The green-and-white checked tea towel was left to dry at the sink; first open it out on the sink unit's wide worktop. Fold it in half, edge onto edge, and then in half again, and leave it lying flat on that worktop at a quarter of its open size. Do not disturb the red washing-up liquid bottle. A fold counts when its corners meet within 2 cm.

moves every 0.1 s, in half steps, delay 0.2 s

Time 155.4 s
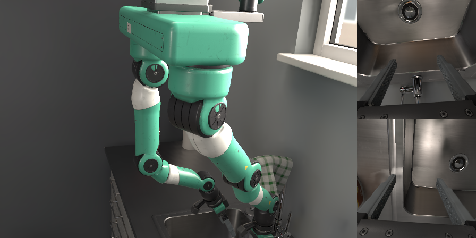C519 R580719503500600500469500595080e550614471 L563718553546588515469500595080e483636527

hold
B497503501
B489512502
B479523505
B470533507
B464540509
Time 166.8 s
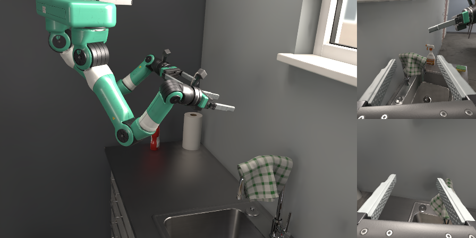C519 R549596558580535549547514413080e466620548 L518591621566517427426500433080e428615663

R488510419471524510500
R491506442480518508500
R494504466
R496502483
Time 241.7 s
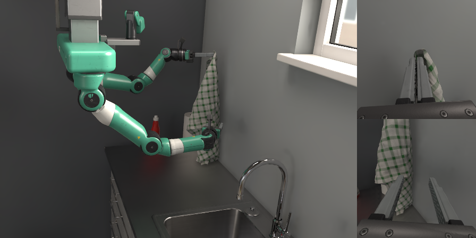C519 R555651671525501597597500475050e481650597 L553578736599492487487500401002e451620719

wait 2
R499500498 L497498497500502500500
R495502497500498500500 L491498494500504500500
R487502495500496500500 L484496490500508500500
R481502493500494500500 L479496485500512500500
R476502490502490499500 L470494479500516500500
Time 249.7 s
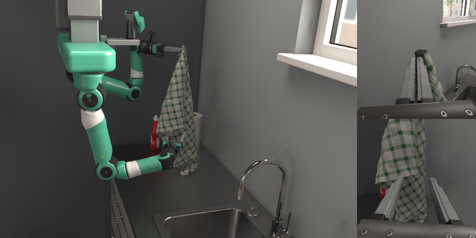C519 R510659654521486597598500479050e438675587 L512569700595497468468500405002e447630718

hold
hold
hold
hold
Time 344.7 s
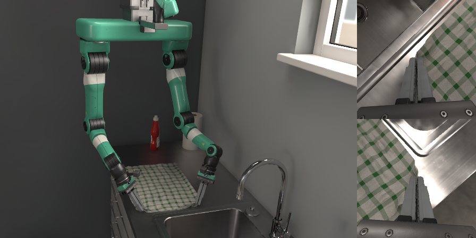C519 R475732600555582484457512411003e411656656 L536732617474590464408488537003e517653682

R499508506 L495504505
R498508508
R500506508 L492502506
hold
L495500505
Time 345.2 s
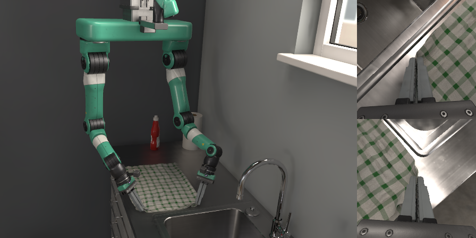C519 R475732600555582484457512411002e411656656 L536732618474590464408488537003e516653682

R499504506 L497498503
R499500506 L499496504
R499488506 L500486502
R500478502500500500500 L500476500
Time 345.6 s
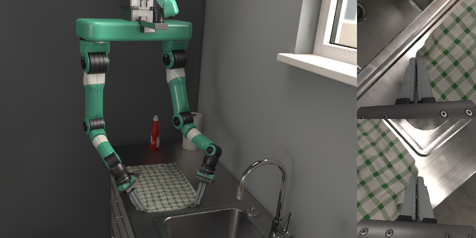C519 R475732601555582485457512411002e410656656 L536732618474590465408488537003e516653683

R500478500 L500478500
L500486500
hold
hold
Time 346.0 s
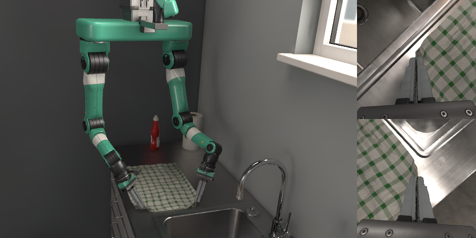C519 R475729601555582485457512411002e410656658 L535729618474590465408488537003e515653684

hold
R500494498498498501500 L500494498499502498500
R503486497494496501500 L500486498495504495500
R503474495485492501500 L501474496491508488500
R504462493479490501500 L501462496486510482500
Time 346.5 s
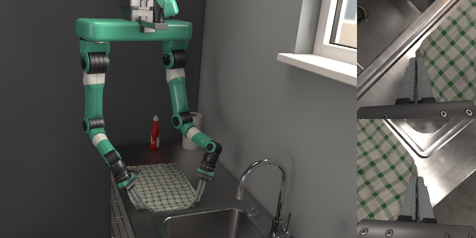C519 R475728601555582484457511410002e409656658 L536728618475590465408489537003e514654684

R503454488475488502500 L501454494482512479500
R503452488473486500500 L501454496480512481500
R505460489477488501500 L501462496483510484500
R504470493484492500500 L501472496486506489500
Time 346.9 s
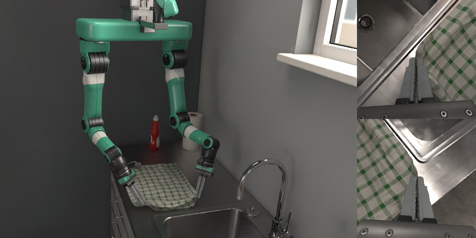C519 R475722600555581478462501407003e407655661 L536722618481589459410500543003e510655689

R501482494490496500500 L501482496492504492500
hold
hold
R500500500
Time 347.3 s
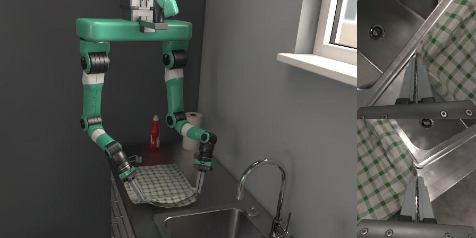C519 R476717598556579474467492406003e406655662 L536717617485587453412510546003e507656692

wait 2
R500490498498498500500 L500490500498502500500
R500476498498496500500 L500478498498506500500
R503454495495494497500 L503456495494512499500
R504434493493492496500 L504434491492516500500
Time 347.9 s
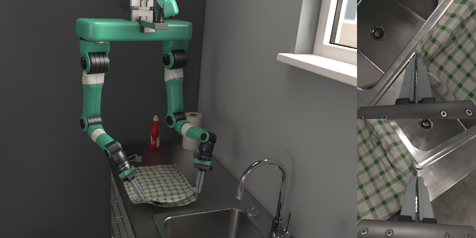C519 R476717598557578473467492406003e406655662 L536716617485587452412510546003e507656692

R505412489491488494500 L503412488490522500500
R505398487489486493500 L503396486488526499500
R505390489489486493500 L503390486488528499500
R504392493489484493500 L502392492488528499500
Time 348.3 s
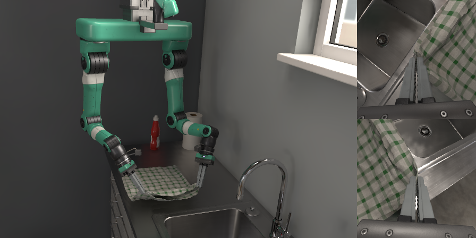C519 R476705597560576473472489405003e406655664 L536705615481585450417513554003e509655691

R498406508489480493500 L498408508489528495500
R494428527491474496500 L492428527490528491500
R485456554492468498500 L483456554491528486500
R479482573491462502500 L477482573492528482500
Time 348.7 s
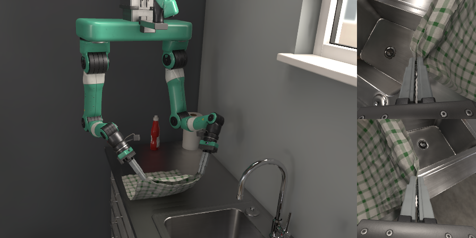C519 R476687597566571475482483403003e407655664 L536687616474581448428520566003e513655688

R474500582493462504500 L474500582495526478500
R475508580493464504500 L473508580495522478500
R480508565495472503500 L478508565496516483500
R487508548497478503500 L485508548497512487500
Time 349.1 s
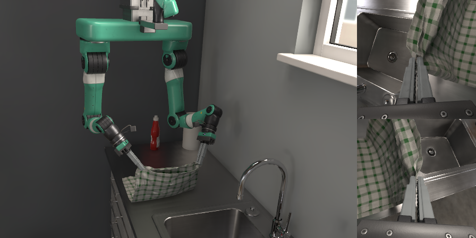C519 R473685608568571485500479402003e405653671 L533685626475582448440529574003e506656696

R492504527
L497502512
hold
hold
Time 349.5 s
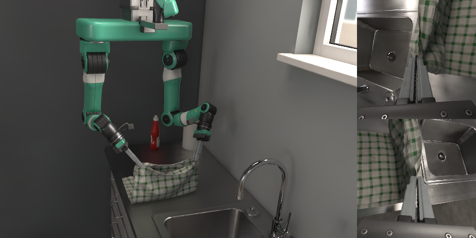C519 R471686616569572492512477403003e404651675 L530686634478582448447535577003e501656700

R500500500
hold
hold
hold
